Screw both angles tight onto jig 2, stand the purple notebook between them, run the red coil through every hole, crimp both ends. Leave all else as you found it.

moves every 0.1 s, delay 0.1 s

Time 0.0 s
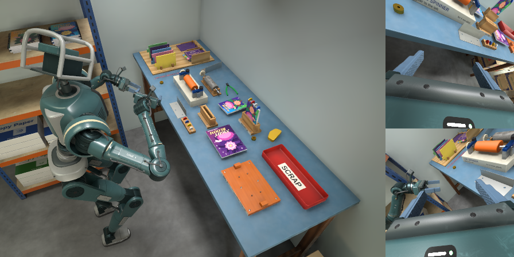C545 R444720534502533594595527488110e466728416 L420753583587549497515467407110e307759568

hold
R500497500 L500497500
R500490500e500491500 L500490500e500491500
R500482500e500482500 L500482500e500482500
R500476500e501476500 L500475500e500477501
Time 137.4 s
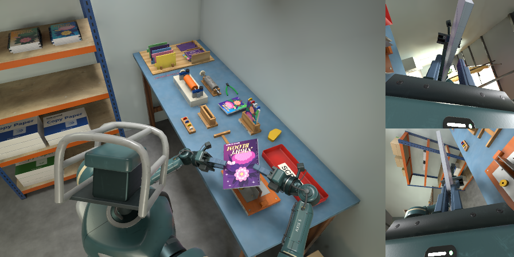C545 R562711405434525570549586515007e564723305 L538720413579465450452414484036e429757410

L486506509
L478508515502499501505
L474508519505496503500e475498503
R501501503500500495500 L475504523511491508500e467493511
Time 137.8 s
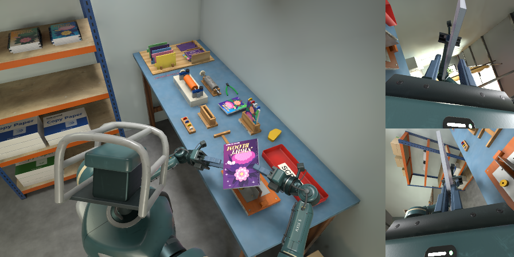C545 R562711405434525570549586515007e564723305 L530723419581468451454414480041e422757411

R503503509501499483500 L478499526519485514500
R506505516502497470500 L481494528525482518500
R510508522501494458500 L481492529527482520500
R512509523499490451500 L480492529528484522500e460449548
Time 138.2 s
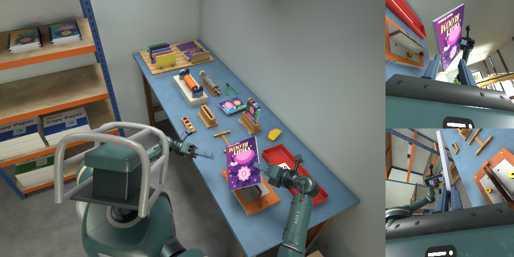C545 R564713411445549568578560520007e567715310 L522722430594504467484419444041e403745426

R513509520497486451500 L478492530528486523500e471447542
R511513515495485457500 L477492531528487524500
R509519510495488468500 L477492531527489525500
R506519506496492480500 L476492531526491527500
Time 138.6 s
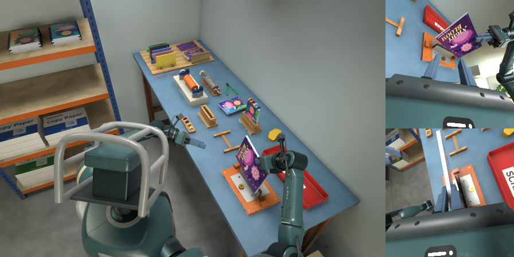C545 R569719418473579555593506536007e569703319 L512718443589544494520449416041e394723443

R502510502498496492500 L474491531526493529500
R500502500 L474491530523494528500
L477492525519495525500
R500500500 L483494518513497518500
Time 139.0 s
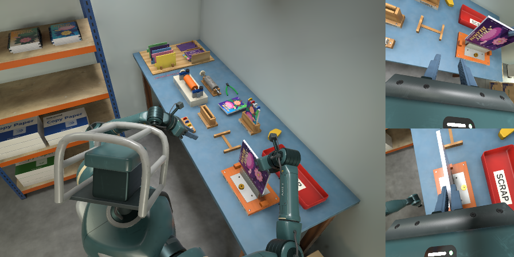C545 R570722418477582553592500539007e568702320 L502715455565573522540491409041e400709452

R500500500500500500500 L492497508506499509500
L497499502501500503500
hold
hold
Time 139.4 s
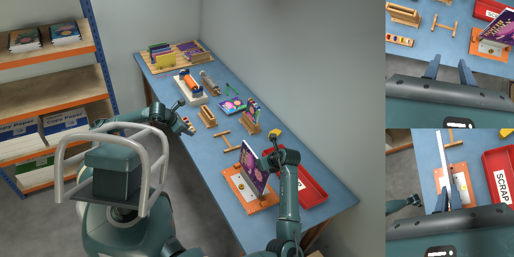C545 R570722419477582552592500539007e568702320 L500714457559577526541500409041e402707453

R501499499
R501498497501499500500
R502498495
R502499495500499500500
R502500496
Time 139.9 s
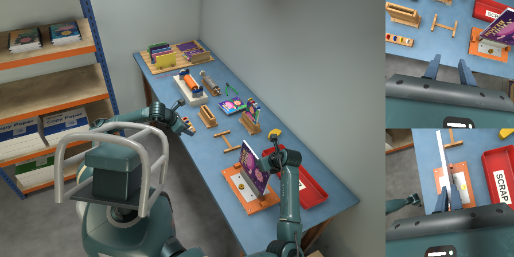C545 R570721417477582553592500540007e569702319 L500714457559577526541499409041e402707453

R501502498500499500500
R500505499
R500506500
R500506500
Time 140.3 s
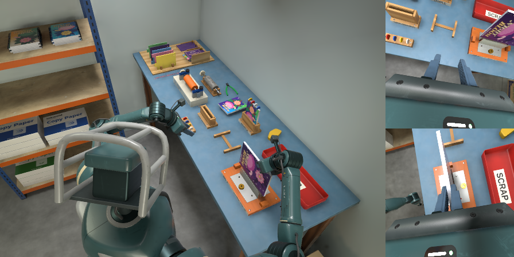C545 R571723416476582552591500541007e569703318 L500714457559577526541499409041e402707453

R500505500
R500505500
R500505500
R500506500
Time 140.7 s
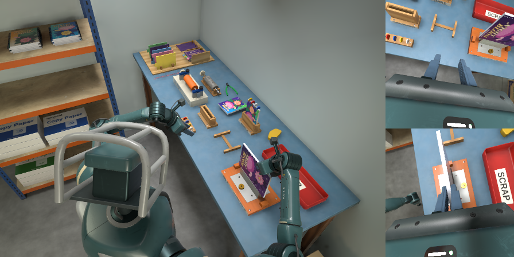C545 R570725416476582552591500541007e569704318 L500714457559577526541499409041e402707453

R500506500
R501505500
R501505500
R500505500
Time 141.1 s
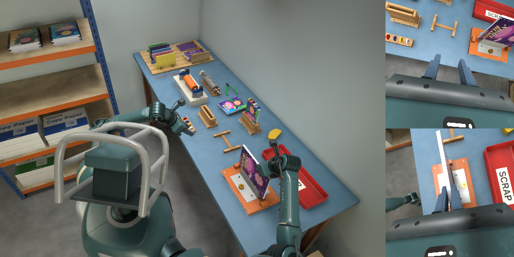C545 R571728416476582552591500542007e568706318 L500714457559577526541499409041e402707453

R500505500
R500505500
R500505500
R500506500
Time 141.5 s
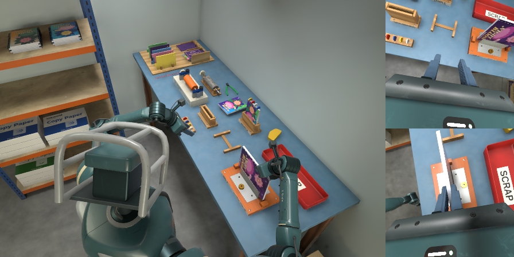C545 R571730416476582552591500541007e568707317 L500714457559577526541499409041e402707453

R500506500
R500505499
R500505499
R500505500
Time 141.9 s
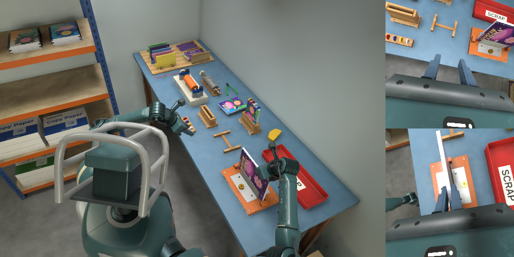C545 R571732416476582552591500541007e568708317 L500714457559577526541499409041e402707453

R500505500
R500505500
R500506500
R500506500
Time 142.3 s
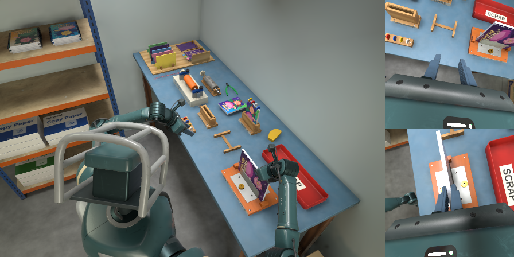C545 R571735416476582552591500542007e568709317 L500714457559577526541499409041e402707453

R500508500
R500500500
hold
hold
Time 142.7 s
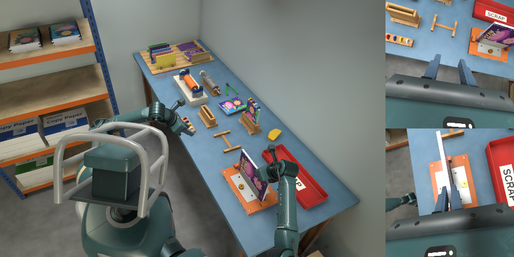C545 R571735416476582553591500541007e568709317 L500714457559577526541499409041e402707453

hold
hold
hold
R500500500500500500523
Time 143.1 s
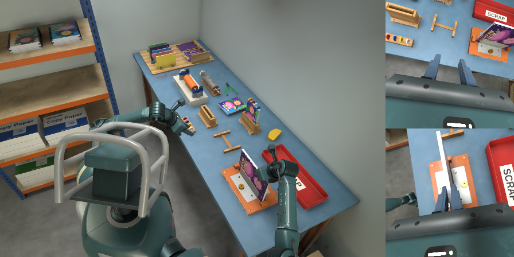C545 R571735416476582553591500541007e568709317 L500714457559577526541499409041e402707453

hold
hold
hold
hold
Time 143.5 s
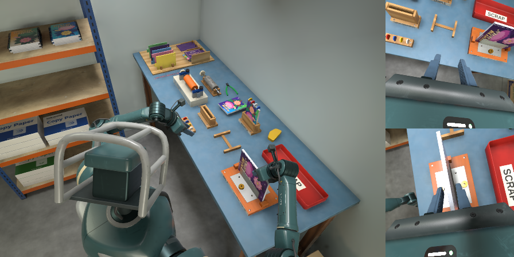C545 R571735416476582553591500541030e568709317 L500714457559577526541499409041e402707453

hold
R501497498
R504488492
R506479484499501500510
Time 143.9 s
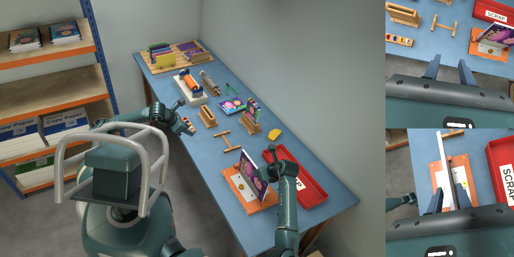C545 R571733415476582552591500541030e568708316 L500714457559577526541499409041e402707453

R508475476499504500500
R510476466499510500500
R512482454498519499500
R512488445497527499500
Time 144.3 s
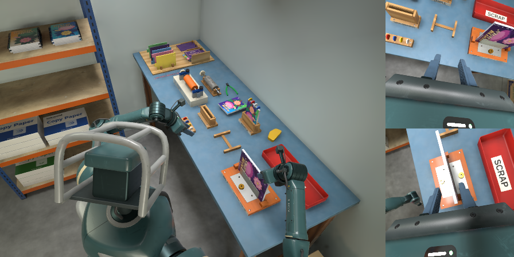C545 R576723401485583554596500527040e572705303 L500714457559577526541499409041e402707453

R511491441499530499500
R511492440500531500500
R512491440502531500500
R513491440503531499500
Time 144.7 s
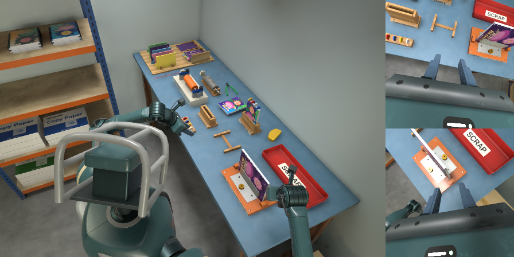C545 R581719376511583555598498482040e571703277 L500714457559577526541499409041e402707453

R512490441505530499500
R511491446506527499500
R509493457505521499500
R506495471504514500500
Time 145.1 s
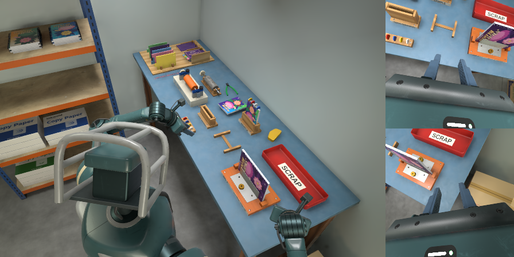C545 R585715354534578553584499447040e563697254 L500714457559577526541499409041e402707453

R503497486502507500500
hold
hold
R501500500500500500500
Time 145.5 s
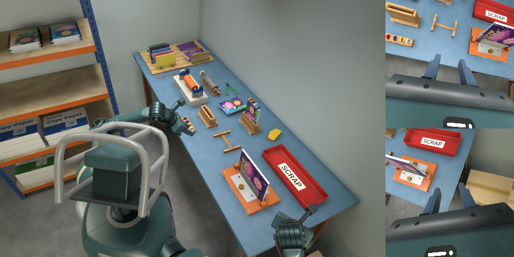C545 R586714350537577552581500441040e561695250 L500714457559577526541499409041e402707453

R500500500
hold
B501502500
B503505500
B506509500
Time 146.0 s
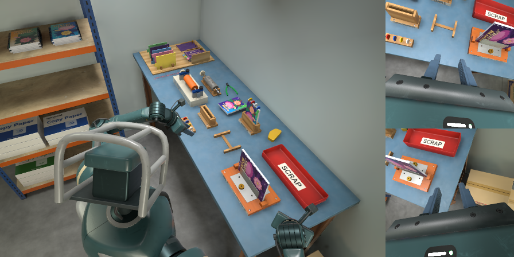C545 R586714351537577552581500441040e561695251 L500714458559577526541500409041e402707454

B508512500
B510516500
B512519500
B514522500
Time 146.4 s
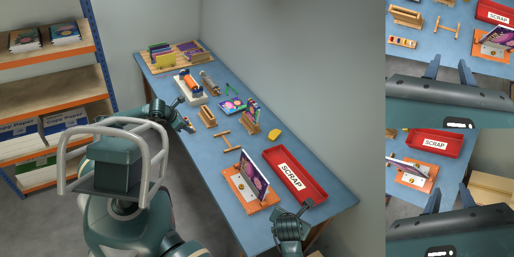C545 R585714357537577552581500441040e560695258 L499714464559577526541500409041e401707462

B515524500
B517527500
R500500500 B519529499
B520531499
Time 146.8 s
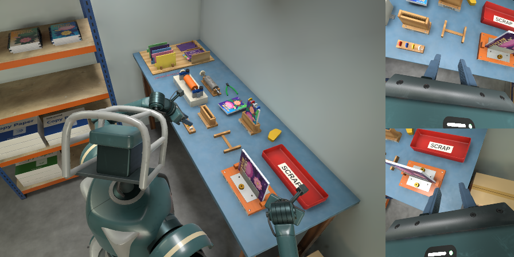C545 R584714370537577552581500441040e559695271 L498714477559577526541499409041e400707475

B521533500
B523536500
B524537500
B524538500
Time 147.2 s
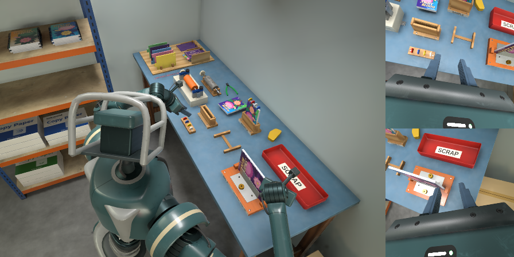C545 R582714387538577552581500441040e557695289 L496714494559577526541499409041e398707492

B525539500
B525540499
B526541499
B526541500
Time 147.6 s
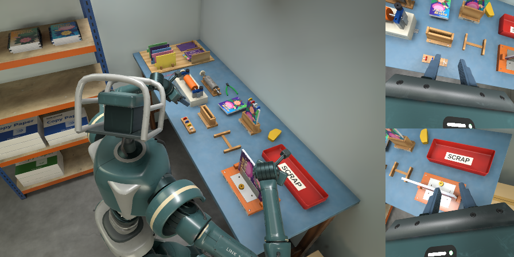C545 R580714406538577552581500441040e554695308 L494714513559577526541499409041e396707512

B526540500
B525540500
B525539500
B524538500
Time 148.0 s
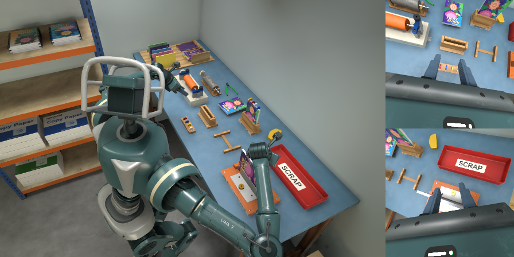C545 R578714426538577552581500441040e552695328 L492714533559577526541499409041e394707532

B524537500
B523536499
B521534499
B520531500
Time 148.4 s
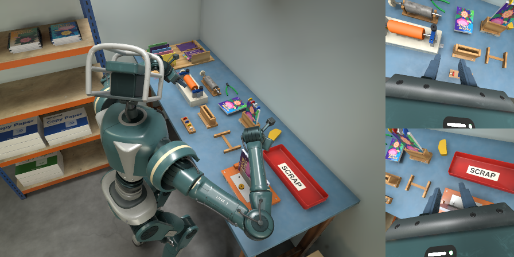C545 R576714444538577552581500441040e550695346 L490714552559577526541499409041e392707550

B518529500
B517526500
B515524500
B514521500
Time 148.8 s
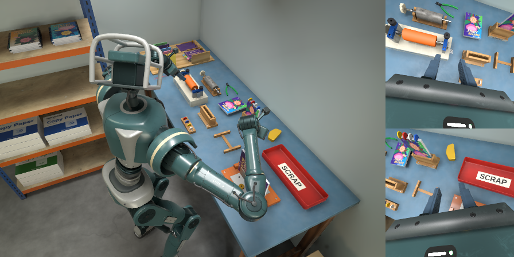C545 R574714458538577552581500441040e549695360 L488714566559577526540499409041e390707563

B512519500
B510515500
B507512500
B505508500
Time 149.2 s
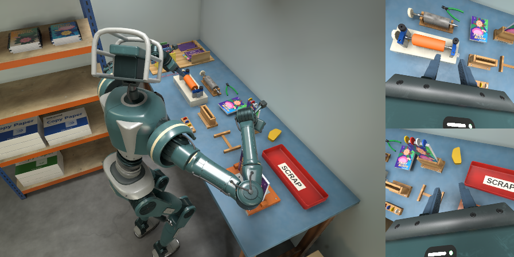C545 R573714467538577552581500441040e548695368 L488714575559577525541499409041e390707571

B503505500
hold
hold
L500501501500500500488
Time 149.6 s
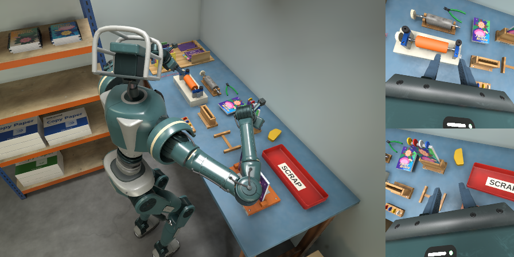C545 R573714469538577552581500441040e548695369 L487714577559577526540499409041e389707573

L498506512
L495512525500500501500
L492519539499500502500
L491525549499500502500
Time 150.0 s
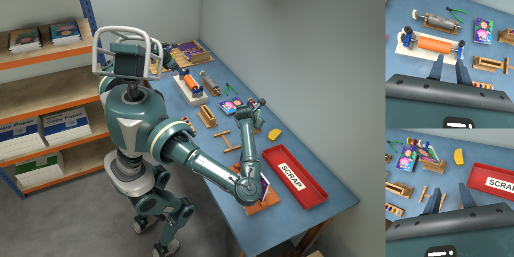C545 R573714469538577552581500441040e548695369 L486717583558577525540500409029e385706571

L490528555499500502500
L488528556499501503500
L484528554
L480528551500500502500
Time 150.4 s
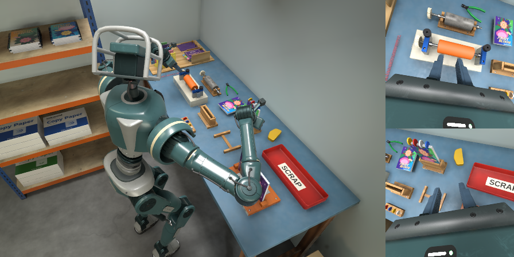C545 R573714469538577552581500441040e548695369 L482729606556580523540499408029e382707570

L472528548500500503500
L466527545499500503500
L460526542499500502500
L457526538500500502500
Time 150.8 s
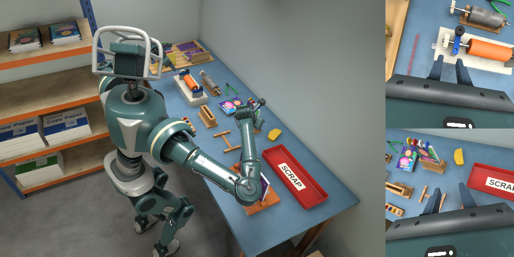C545 R573714469538577552581500441040e548695369 L469741626553582522539499408029e380706569

L456526537500500503500
L457526536
L464528529499500502500
L473529521499500502500
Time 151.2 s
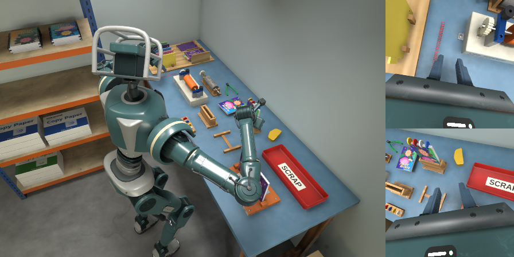C545 R573714469538577552581500441040e548695369 L451752642551583521539500408029e380707569

L485529512500500502500
L494526506
L498517502
hold
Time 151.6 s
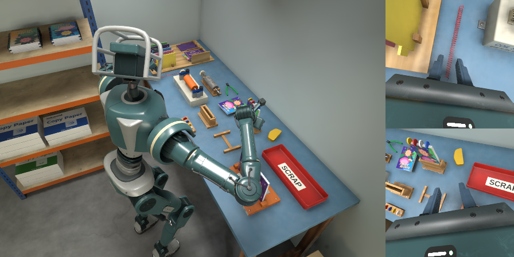C545 R573714469538577552581500441040e548695369 L445764646549585521539500408029e383712569

hold
hold
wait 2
L499502499
L499504498
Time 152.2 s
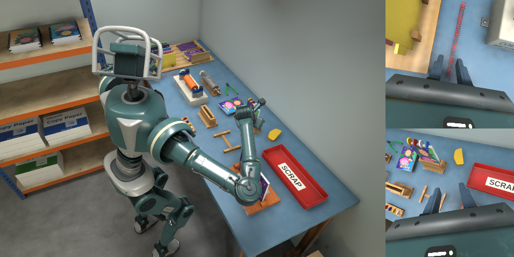C545 R573714469538577552581500441040e548695369 L445764646549585521539500408029e382712569

L498505497
L498504497499501500500
L498504497
L498504498
